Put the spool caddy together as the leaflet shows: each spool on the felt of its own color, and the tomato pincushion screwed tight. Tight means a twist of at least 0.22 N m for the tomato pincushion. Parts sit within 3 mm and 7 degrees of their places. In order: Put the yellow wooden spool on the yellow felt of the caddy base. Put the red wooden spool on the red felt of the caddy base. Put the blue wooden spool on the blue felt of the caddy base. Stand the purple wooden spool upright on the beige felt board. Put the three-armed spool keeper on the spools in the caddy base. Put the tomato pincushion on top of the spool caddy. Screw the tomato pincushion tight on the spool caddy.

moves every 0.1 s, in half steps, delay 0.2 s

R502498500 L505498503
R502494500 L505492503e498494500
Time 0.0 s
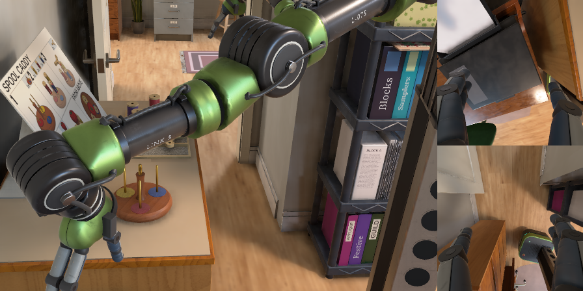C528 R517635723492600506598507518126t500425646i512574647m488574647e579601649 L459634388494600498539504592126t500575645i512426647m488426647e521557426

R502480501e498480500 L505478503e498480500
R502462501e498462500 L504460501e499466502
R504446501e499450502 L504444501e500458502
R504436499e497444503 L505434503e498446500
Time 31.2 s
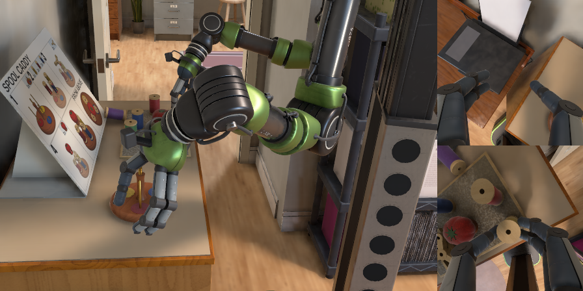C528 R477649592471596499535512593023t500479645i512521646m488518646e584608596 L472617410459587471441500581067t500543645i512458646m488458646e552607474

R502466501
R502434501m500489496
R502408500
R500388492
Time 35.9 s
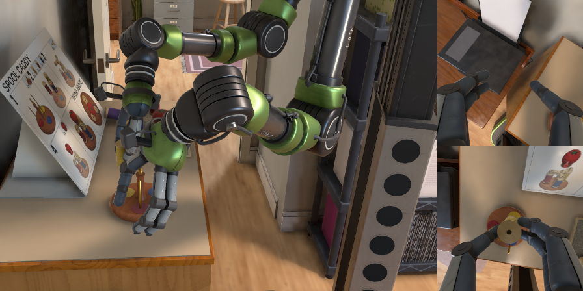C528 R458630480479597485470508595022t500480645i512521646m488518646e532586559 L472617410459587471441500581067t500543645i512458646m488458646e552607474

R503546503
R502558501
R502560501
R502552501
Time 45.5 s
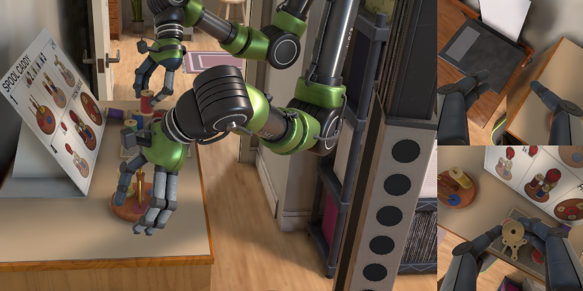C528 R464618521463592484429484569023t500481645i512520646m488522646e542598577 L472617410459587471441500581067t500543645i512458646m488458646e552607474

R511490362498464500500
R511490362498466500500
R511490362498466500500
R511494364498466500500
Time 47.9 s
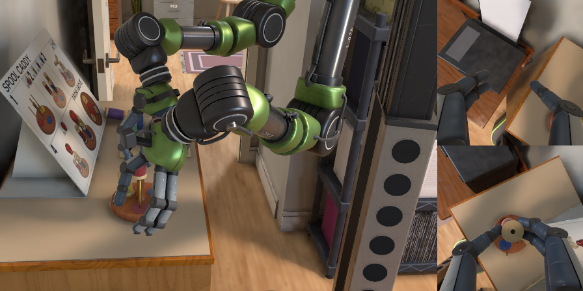C528 R467624466475591469406484529023t500480645i512520646m488521646e528576548 L472617410459587471441500581067t500543645i512458646m488458646e553607474

R504516499507500496500
R504518499
R502520501
R503524503
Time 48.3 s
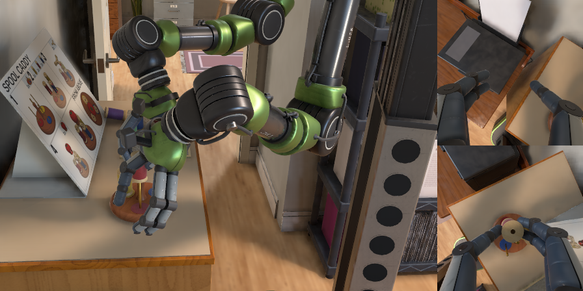C528 R468627466476593472405485529023t500480645i512520646m488521646e527574546 L472617410459587471441500581067t500543645i512458646m488458646e553607474

R503526503
R503534503
R502546501
R502558501
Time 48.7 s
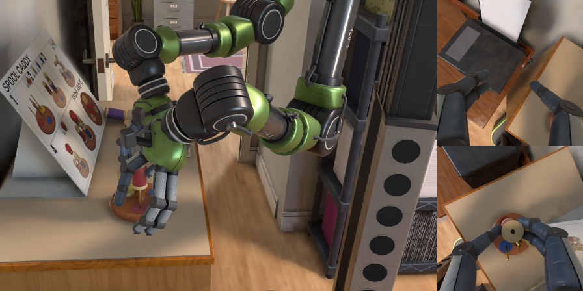C528 R468632466476593472405485529023t500480645i512520646m488521646e527574546 L472617410459587471441500581067t500543645i512458646m488458646e553607474

R503558503
R503550503
R503532503
R505518503
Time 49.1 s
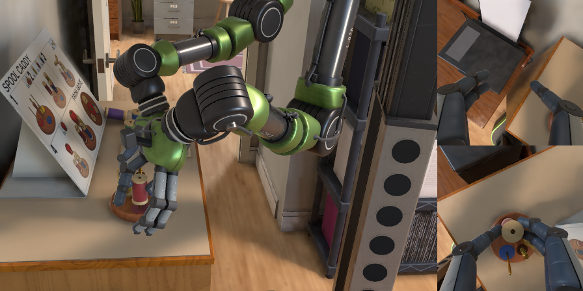C528 R467642466476593472405485529023t500480645i512520646m488521646e526572545 L472617410459587471441500581067t500543645i512458646m488458646e553607474

hold
hold
hold
hold
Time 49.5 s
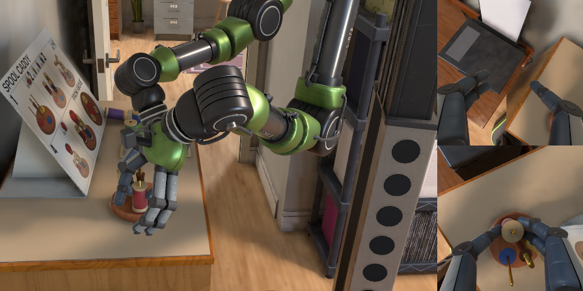C528 R468644466476593472405485529023t500480645i512520646m488521646e526572545 L472617410459587471441500581067t500543645i512458646m488458646e553607474

R502500501
Rt500506498i500495498m500493498
Rt500500501i500499500m500500501
Rt500499500i500502500m500502500
Rt500498500i500503500m500503500
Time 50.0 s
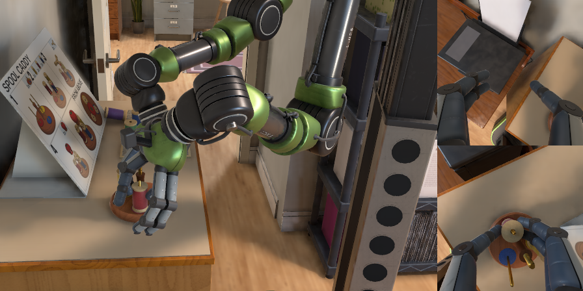C528 R467644466476593472405485529025t500479645i512521646m488521646e526571545 L472617410459587471441500581067t500543645i512458646m488458646e553607474

R503490503t500497500i500504500m500503500
R503472503t500494500i500505500m500505500
R503444503m500503500
R503414503t500496500
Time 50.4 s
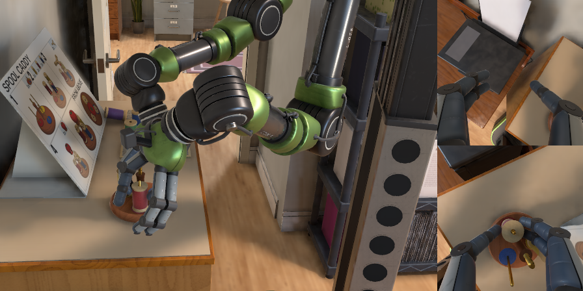C528 R467643466476593472405485529033t500475645i512525646m488525646e526572545 L472617410459587471441500581067t500543645i512458646m488458646e553607474

R499400523500506500500
R494408553500516498500
R490436589497526497500
R486466616495534497500
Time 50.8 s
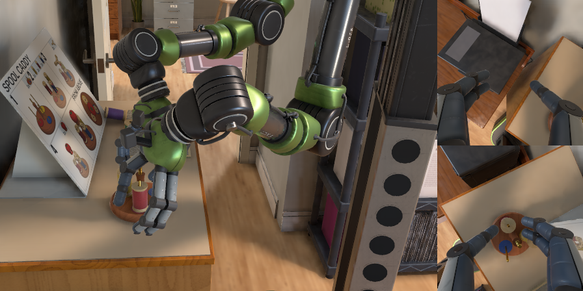C528 R467628469476593473407485532038t500472645i512527646m488527646e528577549 L472617410459587471441500581067t500543645i512458646m488458646e553607474

R484488633495540495500
R484498640495542495500
R482502640497542495500
R481504638497542497500
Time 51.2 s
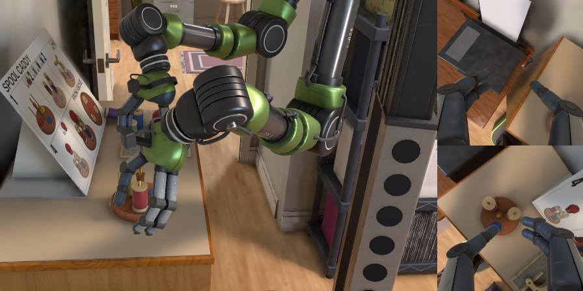C528 R464624490472593475415488552038t500472645i512527646m488527646e533588562 L472617411459587471441500581067t500543645i512458646m488458646e553607474

R481504638497542497500
R483504638495542497500
R481502638495542495500
R481502638495542495500
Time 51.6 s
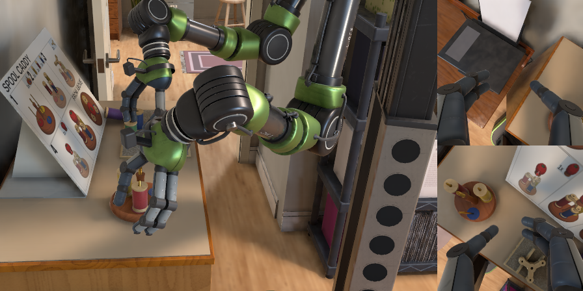C528 R460625513469593480431492571038t500472645i512527646m488527646e539596575 L472617410459587471441500581067t500543645i512458646m488458646e552607474

R481502638497542495500
R481504638497540497500
R481504638497540497500
R481502638495542497500
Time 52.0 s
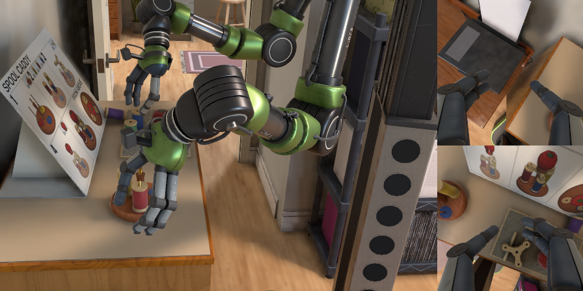C528 R456626537468593485450496586038t500472645i512527646m488527646e544600585 L472617410459587471441500581067t500543645i512458646m488458646e552607474

R484514625497540497500
R488534604497532497500
R493550574500522498500
R498554542
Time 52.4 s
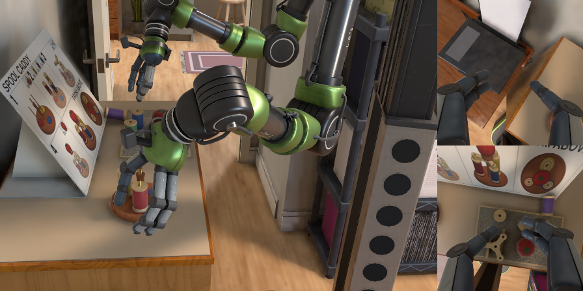C528 R453628559467594491471499596038t500472645i512527646m488527646e548603592 L472617410459587471441500581067t500543645i512458646m488458646e552607474

R500546516
R501530506
R502518501
hold
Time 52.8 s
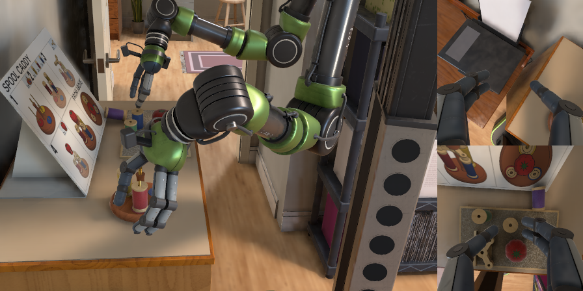C528 R452636564467594492476499597038t500472645i512527646m488527646e550604594 L472617410459587471441500581067t500543645i512458646m488458646e552607474

hold
hold
hold
hold
hold
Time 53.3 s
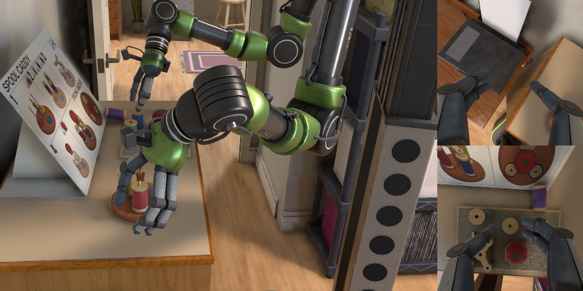C528 R452637564467594492476499597038t500472645i512527646m488527646e551604594 L472617410459587471441500581067t500543645i512458646m488458646e552607474

R502500500
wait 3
R502508501498500500500
R502520501
R502538501
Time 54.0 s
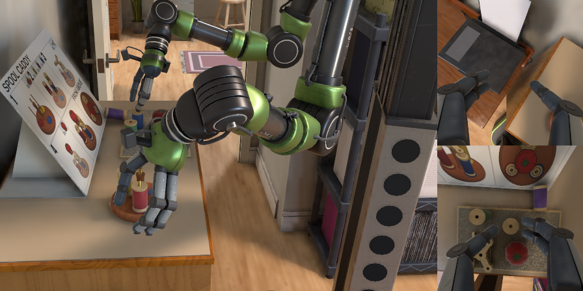C528 R452638563467594492476499597038t500472645i512527646m488527646e551604594 L472617410459587471441500581067t500543645i512458646m488458646e552607474

R502548501
R502546501
R502536501
R502524501
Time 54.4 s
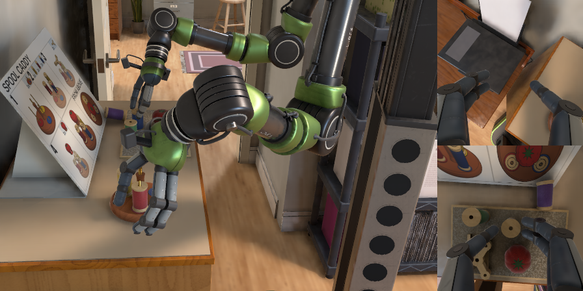C528 R452645563467594492476500597038t500472645i512527646m488527646e552604594 L472617410459587471441500581067t500543645i512458646m488458646e552607474

R502514501
R502508501
hold
hold
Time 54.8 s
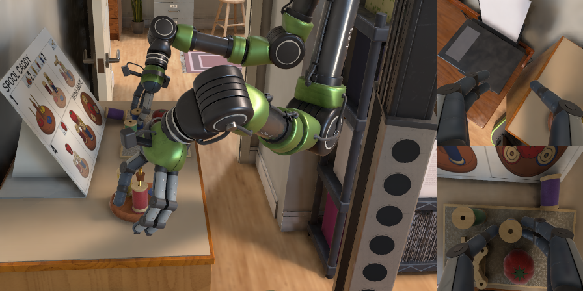C528 R452649563467594492476500597038t500472645i512527646m488527646e552604594 L472617410459587471441500581067t500543645i512458646m488458646e552607474

hold
Rt500504500i500496500m500496500
Rt500505500m500495500
Rt500505500i500496500
Rt500505500i500496500m500495500
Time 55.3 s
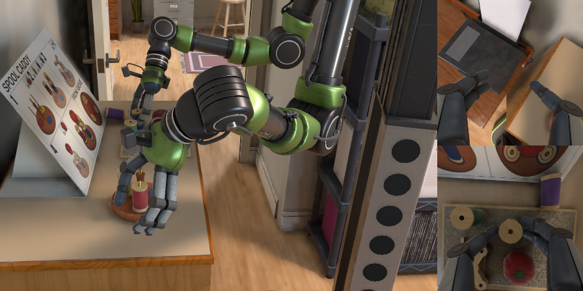C528 R452649563467594492476500597033t500475645i512525646m488524646e552604594 L472617410459587471441500581067t500543645i512458646m488458646e552607474

Rt500505500i500496500m500495500
Rt500501500i500496500m500495500
Rt500503499i500499500m500498499
Rt500509497i500495498m500494498
Rt500515495i500491497m500491497
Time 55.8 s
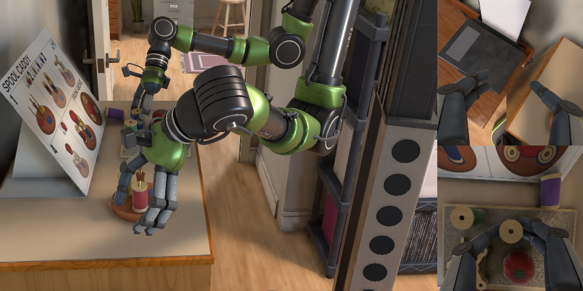C528 R452649563467594492476500597027t500477646i512521647m488521647e552604594 L472617410459587471441500581067t500543645i512458646m488458646e552607474

Rt500515494i500489496m500489496
R502496501t500515495m500488496
R502482501t500514495i500488497m500487496
R502462501
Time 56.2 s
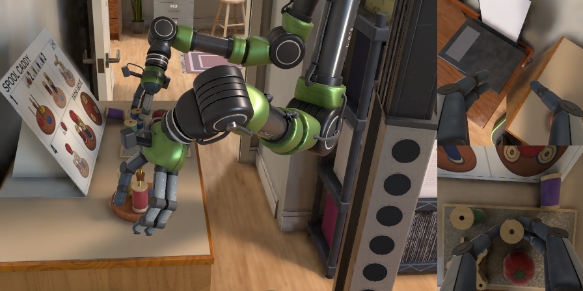C528 R452649563467594492476500597024t500480645i512521646m488521647e552604594 L472617410459587471441500581067t500543645i512458646m488458646e552607474

R502430501
R502402500
R505384488500498500500
R512382473500494500500
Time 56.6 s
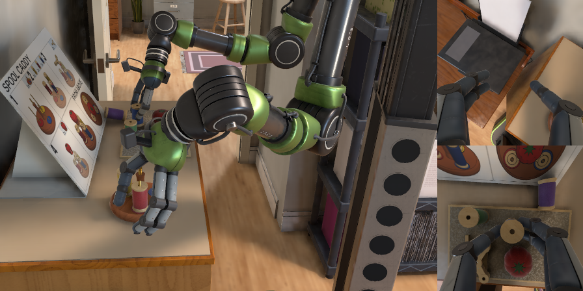C528 R452641563467594492476500597024t500480645i512521647m488521647e551604594 L472617410459587471441500581067t500543645i512458646m488458646e552607474

R520410438500488500500
R528444403500482500500
R535474381500478498500
R539484371500476500500
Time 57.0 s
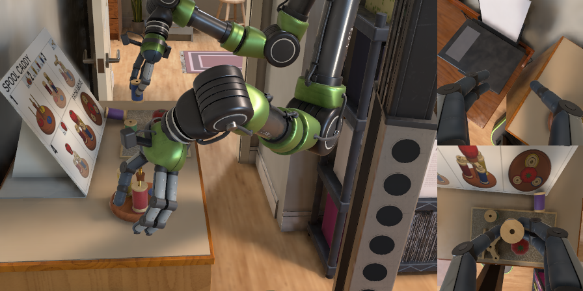C528 R454624556467594490472500596024t500480645i512521647m488521647e547602591 L472617410459587471441500581067t500543645i512458646m488458646e552607474

R539488370498474500500
R539488370498474500500
R539490371498474499500
R539488371500476500500
